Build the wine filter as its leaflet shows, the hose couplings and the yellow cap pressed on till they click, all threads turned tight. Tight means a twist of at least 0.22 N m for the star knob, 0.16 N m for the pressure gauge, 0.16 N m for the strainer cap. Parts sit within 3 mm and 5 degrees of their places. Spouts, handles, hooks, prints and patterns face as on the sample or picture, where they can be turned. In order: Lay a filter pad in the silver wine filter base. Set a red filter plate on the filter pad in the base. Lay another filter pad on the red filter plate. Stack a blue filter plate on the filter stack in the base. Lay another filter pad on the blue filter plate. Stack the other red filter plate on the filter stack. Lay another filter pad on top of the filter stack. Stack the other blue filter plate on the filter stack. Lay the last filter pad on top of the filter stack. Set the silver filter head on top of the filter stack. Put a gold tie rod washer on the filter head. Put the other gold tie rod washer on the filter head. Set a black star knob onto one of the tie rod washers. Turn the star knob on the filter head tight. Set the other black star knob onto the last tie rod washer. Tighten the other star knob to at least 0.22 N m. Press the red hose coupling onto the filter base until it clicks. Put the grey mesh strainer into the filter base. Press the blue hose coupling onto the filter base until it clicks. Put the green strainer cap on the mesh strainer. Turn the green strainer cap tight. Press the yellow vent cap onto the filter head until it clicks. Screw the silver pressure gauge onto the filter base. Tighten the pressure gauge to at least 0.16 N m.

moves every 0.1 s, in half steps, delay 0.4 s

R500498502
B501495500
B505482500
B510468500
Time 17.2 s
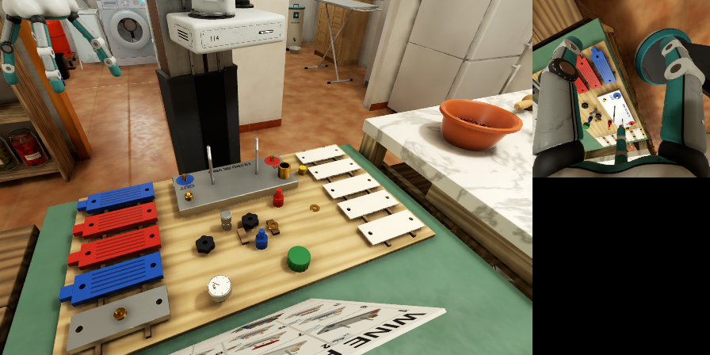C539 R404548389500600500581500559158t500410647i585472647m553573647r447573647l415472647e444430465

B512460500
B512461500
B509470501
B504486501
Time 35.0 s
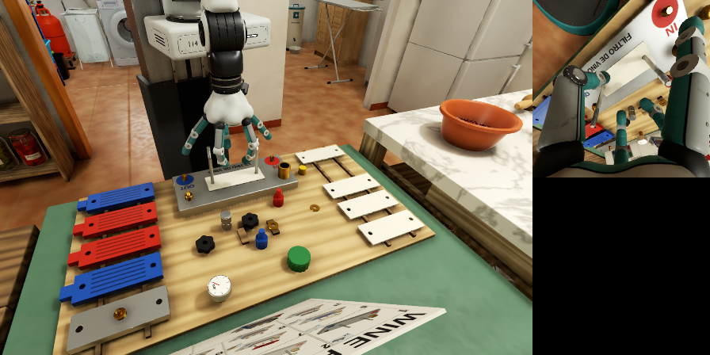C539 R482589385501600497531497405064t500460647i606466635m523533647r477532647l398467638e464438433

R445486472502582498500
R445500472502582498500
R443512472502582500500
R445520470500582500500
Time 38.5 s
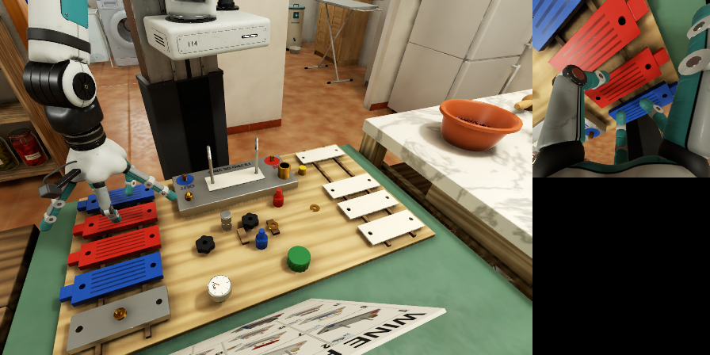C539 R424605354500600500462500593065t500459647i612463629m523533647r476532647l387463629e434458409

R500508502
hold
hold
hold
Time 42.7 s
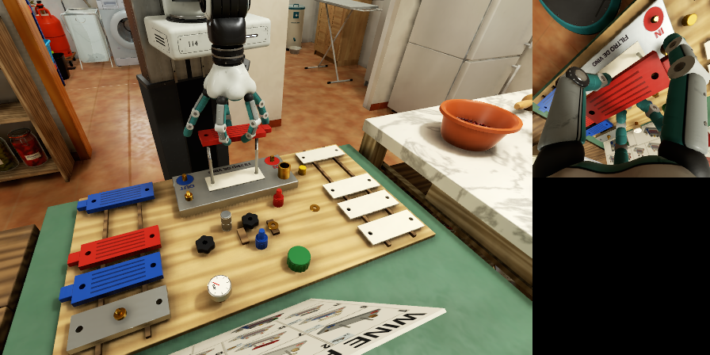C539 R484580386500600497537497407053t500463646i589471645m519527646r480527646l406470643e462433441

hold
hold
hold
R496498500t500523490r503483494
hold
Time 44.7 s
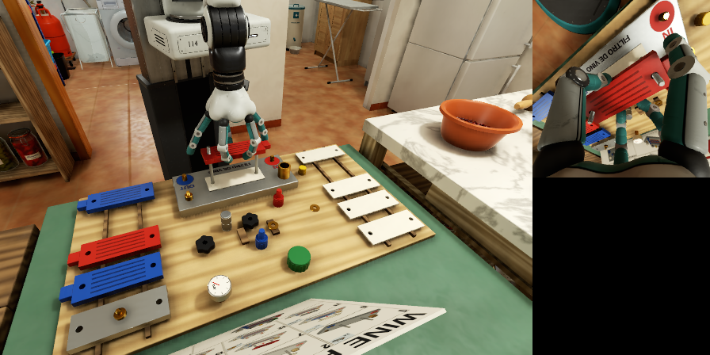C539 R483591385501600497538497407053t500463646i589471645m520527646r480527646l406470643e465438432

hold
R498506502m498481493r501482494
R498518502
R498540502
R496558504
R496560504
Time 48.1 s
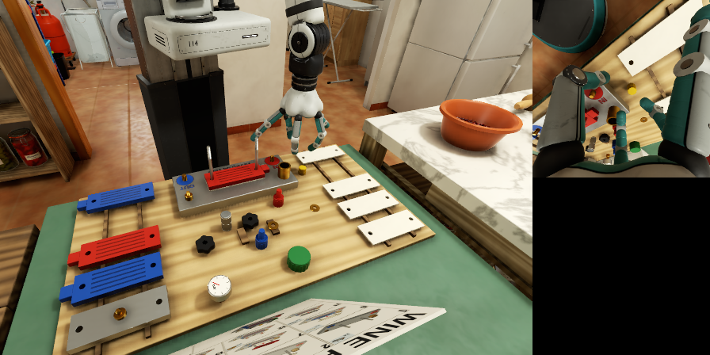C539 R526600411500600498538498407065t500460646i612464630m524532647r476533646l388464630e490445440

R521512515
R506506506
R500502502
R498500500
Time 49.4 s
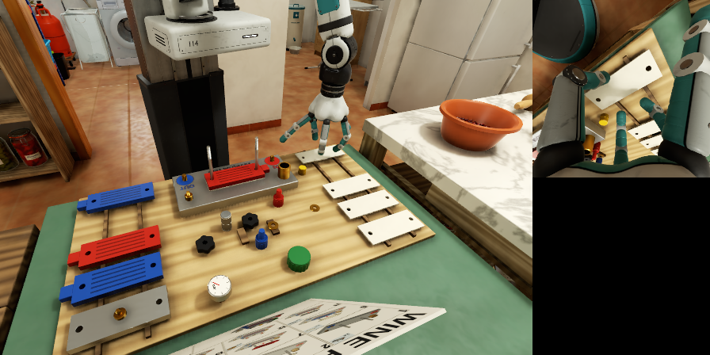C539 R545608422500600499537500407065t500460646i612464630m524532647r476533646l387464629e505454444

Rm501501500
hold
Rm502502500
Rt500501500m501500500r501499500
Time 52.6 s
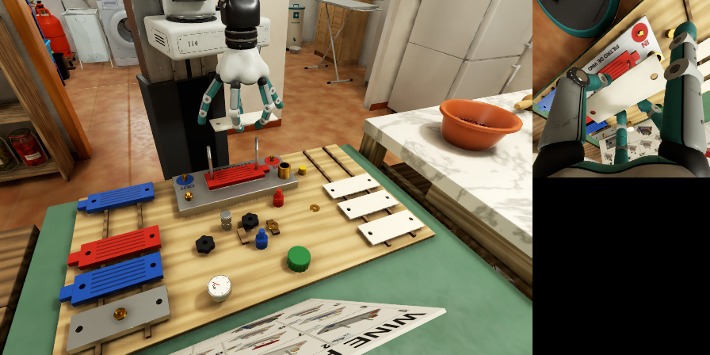C539 R488573389502600498538498407056t500464646i600468640m520530646r479530646l411471645e462430448

R498506502
hold
hold
R500500500
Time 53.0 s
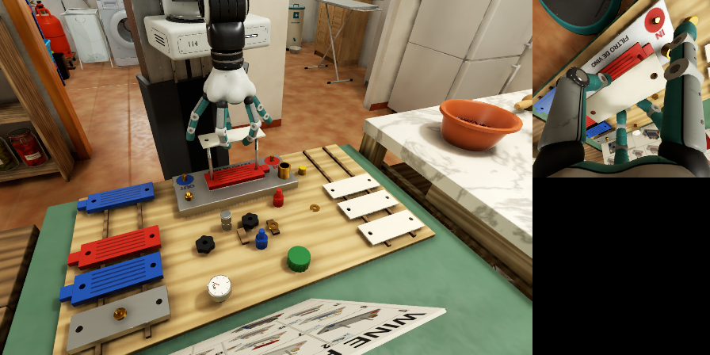C539 R483581386501600498538498407056t500464646i600468640m521529646r479530646l411471645e462434440

R500504502
R500508502r501493498
R498512502
R498516502498502500500
R498518502
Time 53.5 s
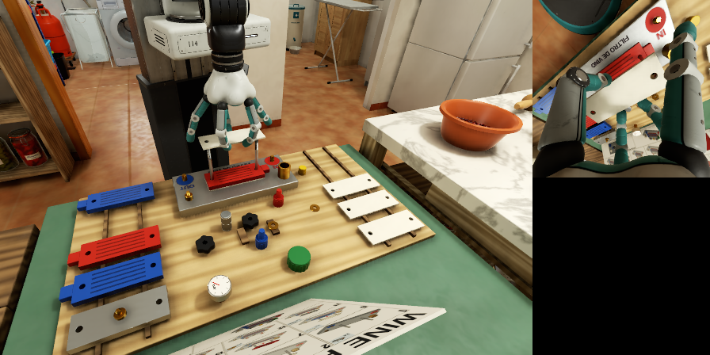C539 R483582386501600498538498407056t500464646i600468640m521529646r479530646l411471645e462434439

R498526502500500500500
R498534502
R498530502
R498520502
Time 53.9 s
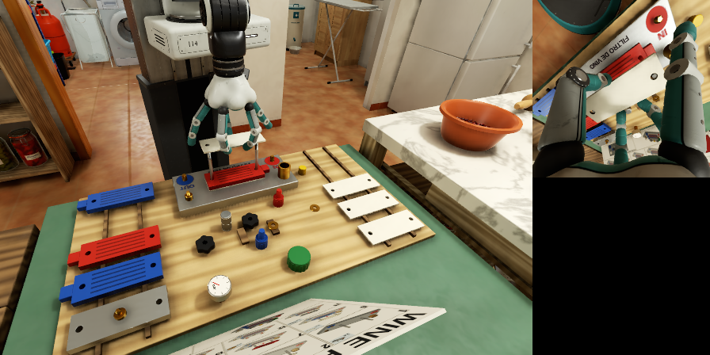C539 R483584386501600498537497407056t500464646i600468640m521529646r478529646l411471645e463435437

R498512502
R498508502
R498506502
hold
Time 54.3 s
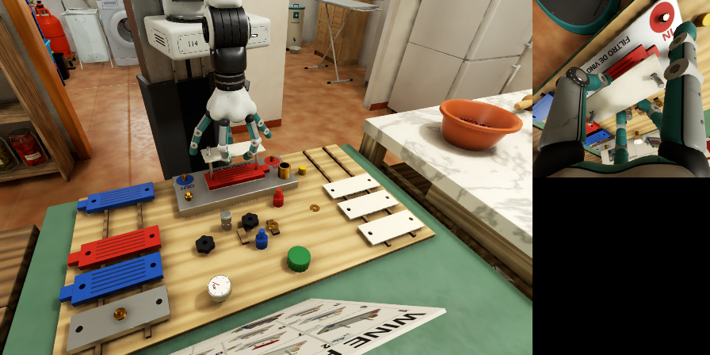C539 R484591386501600498537497407056t500464646i600468640m521529646r478530646l411471645e465439432

Rm498492497r503493498
Rt500504500m496495498r505495499
Rt500500501m497497499r504497499
R496496504t500498501m498498499r502498499l498499499
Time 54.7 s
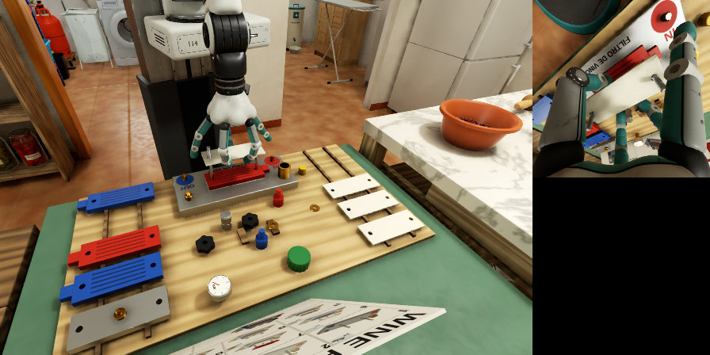C539 R484593386501600497537497407054t500466645i600468640m520529646r478529646l411471645e466440430

R496494504t500496501i502499498m499498500r501499500l495498498
R496492504i504499497m500499500r500499500l493497496
Rt500497501i505498496r500499500l492497495
R498496504i507498495r500499500l491497495
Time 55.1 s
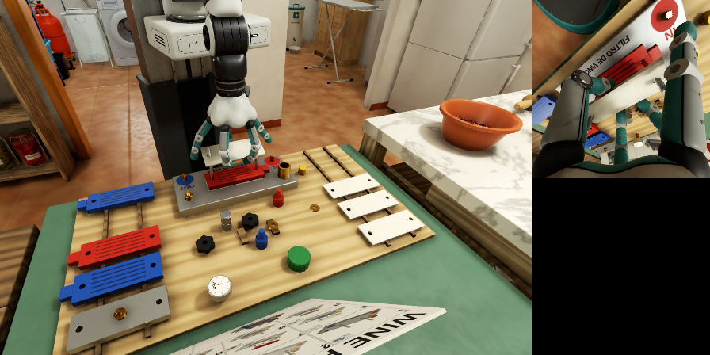C539 R484594385501600497537497407047t500473644i600468640m519527646r480528646l411471645e466440430

Rt500498501i507498495m500499500l492498495
Rt500497501i509497492m501500500r499499500l488496491
Rt500497501r499499500l489497491
Ri506498495m501499500
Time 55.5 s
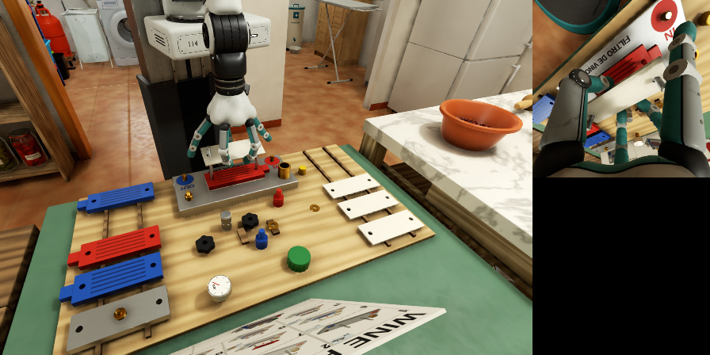C539 R484593385501600497537497407051t500469645i600468640m520529647r480529646l406469642e466440431

hold
Rm501498500
Rr499498499
Rr499497499
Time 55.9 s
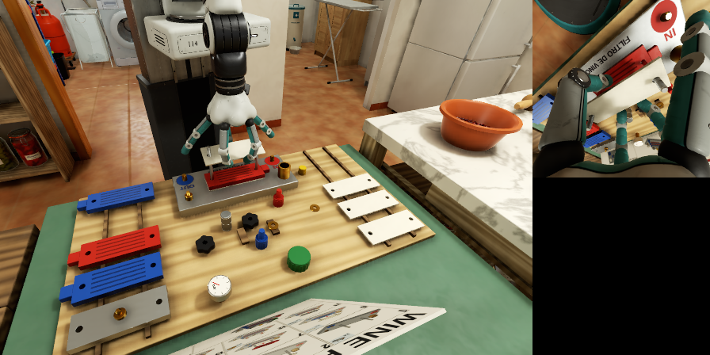C539 R484593386501600497537497407055t500465646i609465632m520530647r479530647l391465633e466440431

R500500502m501497499
hold
R498502502r500497500
R496504502
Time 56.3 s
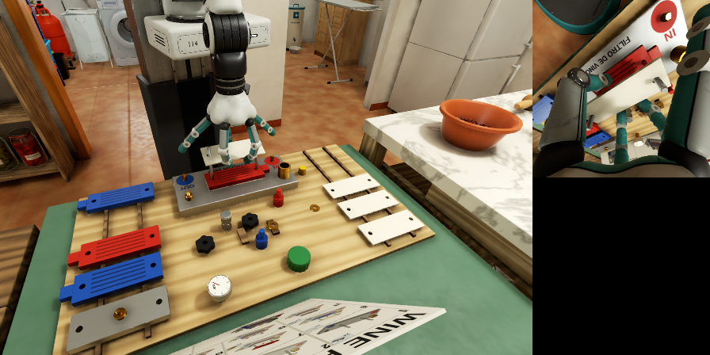C539 R484593386501600497537497407056t500465647i613463629m521530647r479530647l388464630e466440431

R498508502r501497500
R498510502m500498499
R498510502
R498508502m499499500
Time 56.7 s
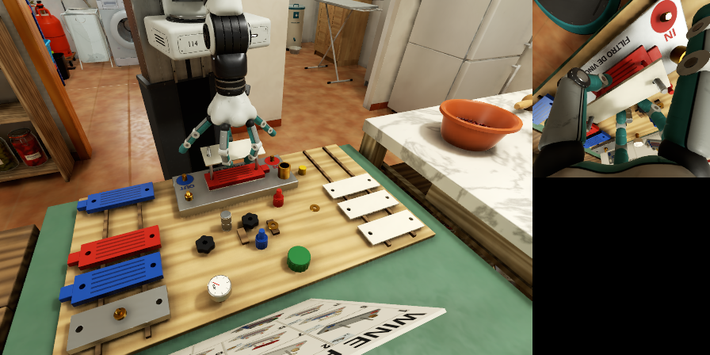C539 R484593386501600497537497407056t500465647i613463629m521529647r478529647l388464630e466440430

Rm499500501r500501500
Rm499501501
hold
Rr500501500
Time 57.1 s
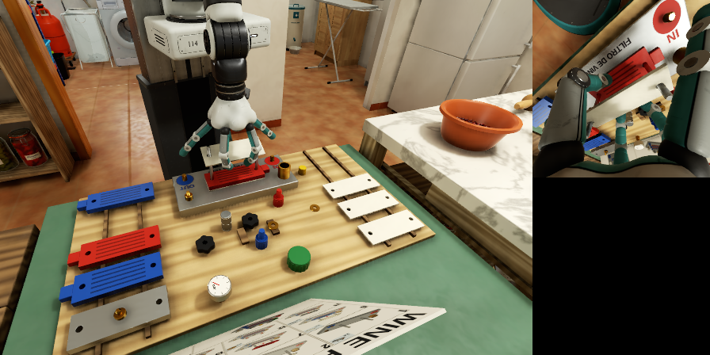C539 R484596386501600498537497407054t500465647i613463629m522527646r479527647l388464630e467441429

R498500500
R498504500
R498510500
R498526500
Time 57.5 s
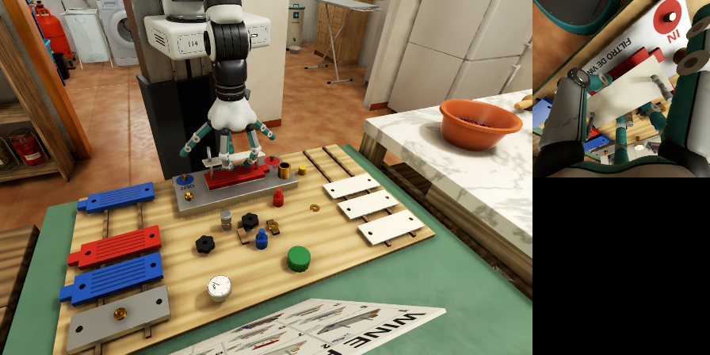C539 R484596386501600497537497407054t500465647i613463629m521528647r479528647l388464630e467441428

R498540502
R500540500
R500532502
R498520502
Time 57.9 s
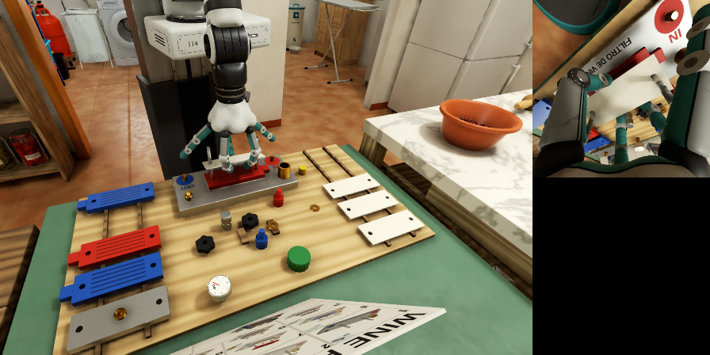C539 R484598386501600497537497407054t500465647i613463629m521528647r479528647l388464630e467442427

R498512502
hold
hold
Rm501500500
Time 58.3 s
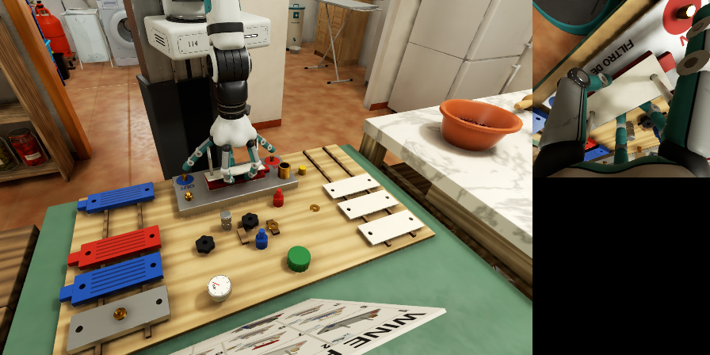C539 R484606386501600498537498407054t500465647i613463629m521528647r479529647l388464630e470448421

hold
Rm501501500r499501500
Rt500496500m504504500r496504500
R498500502500498500500t500495500m505505500r496505500
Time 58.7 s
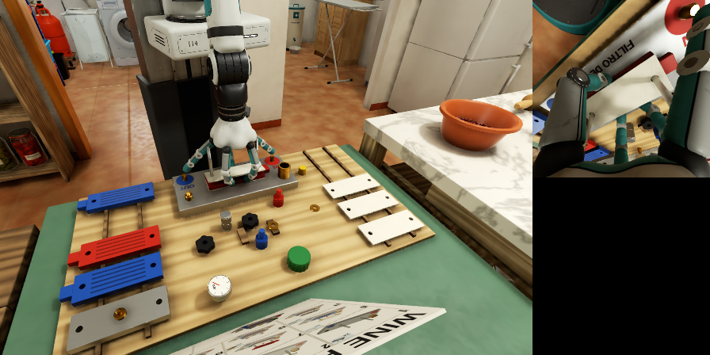C539 R484607386501600497537497407055t500464647i613463629m520529647r479529647l388464630e470449420

Rr496504500
Rt500499500m501501500r499501500
R498496500m499499500
R498492500500502500500r501499500
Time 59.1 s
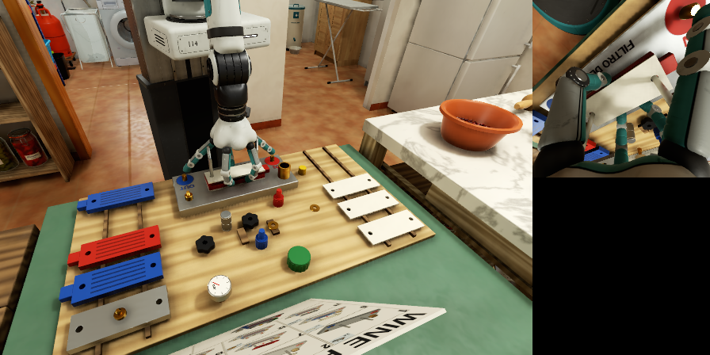C539 R484607386501600497537497407061t500461647i613463629m523531647r477531647l388464630e470449420

R496480500
R490470498
R468470493
R443476488502500500500
R421482483
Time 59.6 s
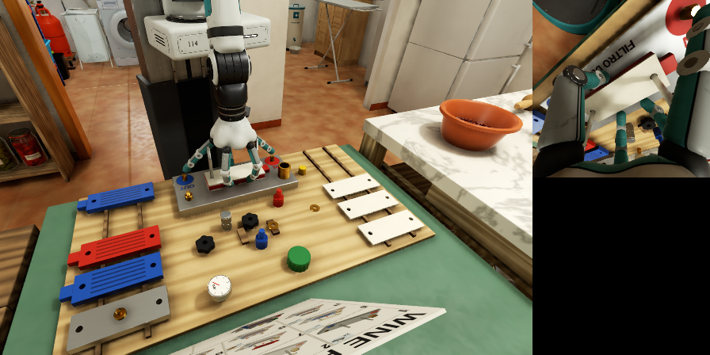C539 R484607386501600497537497407066t500459647i613463629m524533647r476533647l388464630e470449420

R409486478
R401490476
R399492476500500502500
R399494476
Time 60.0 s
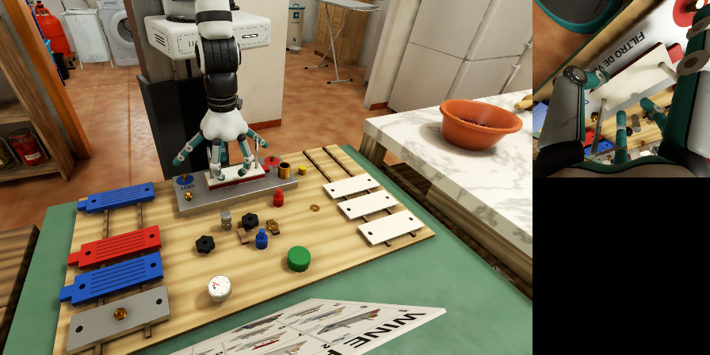C539 R477601384501600498537498407065t500459647i613463629m524533647r476533647l388464630e464445423

R401496478502500502500
R401500478
R399502476
R403506478500500502500
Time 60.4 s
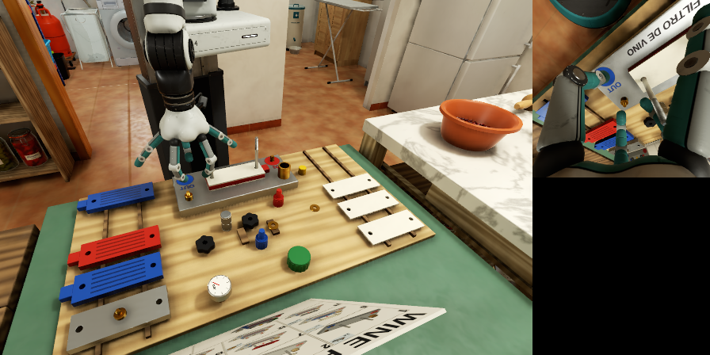C539 R459599380501600498537498407065t500459647i613463629m524533647r476533647l388464630e452443422

R411512479
R429518485
R450522490500498502500
R474518495
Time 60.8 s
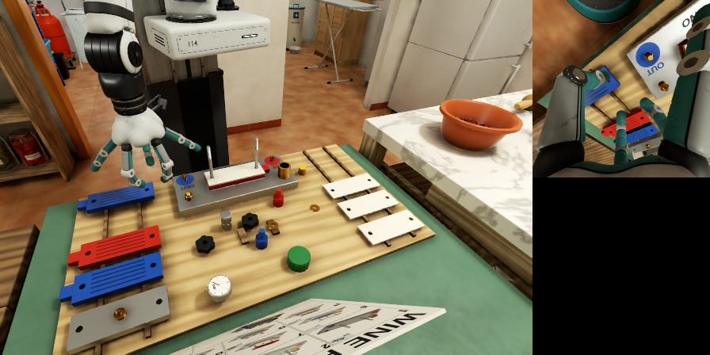C539 R434599374501600499538499407065t500459647i613463629m524533647r476533647l388464630e440445420

R490510498500500502500
R498504500
hold
hold
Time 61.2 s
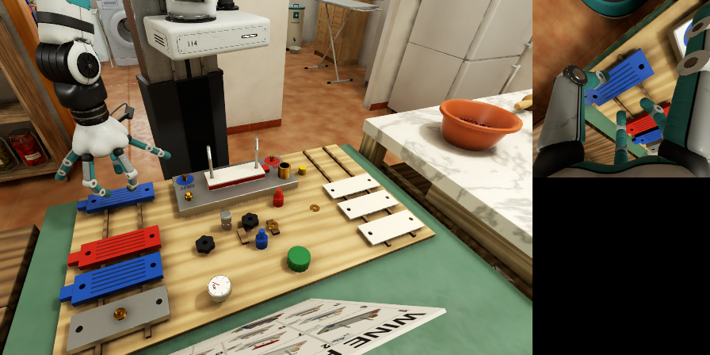C539 R418603370501600500538500408065t500459647i613463629m524533647r476533647l388464630e430450417

hold
hold
R502498504
hold
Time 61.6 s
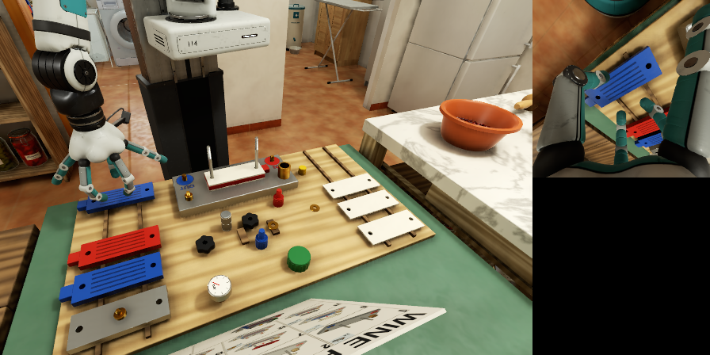C539 R417605370500600500538500408065t500459647i613463629m524533647r476533647l388464630e430452415

R502498502
hold
hold
R500506502
R500518504500502500500
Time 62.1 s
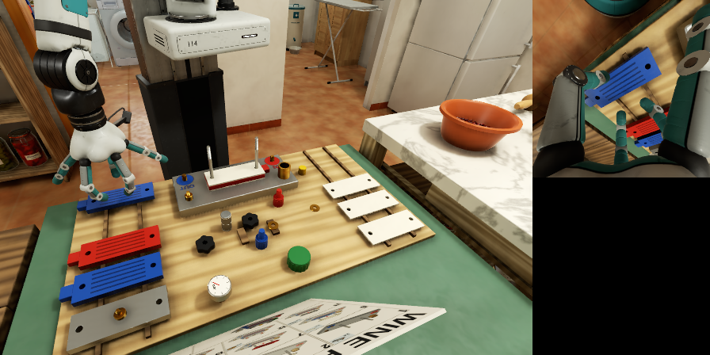C539 R417605370500600500538500408065t500459647i613463629m524533647r476533647l388464630e430452415

R502534504
R502542502
R500534502
R500520502
R500508502
